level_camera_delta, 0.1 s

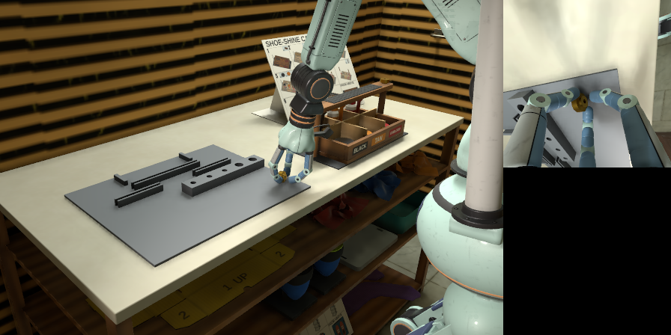R 98 501 1019, -16 98 11, -3 10 -99, 22, tips 0 -22 147, 11 6 144, -19 13 146. Base. Camera 527, 1 43 91, 100 -2 0

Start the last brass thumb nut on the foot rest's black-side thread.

R502502500500500500485t500506498i500500500m505492498 B500500500
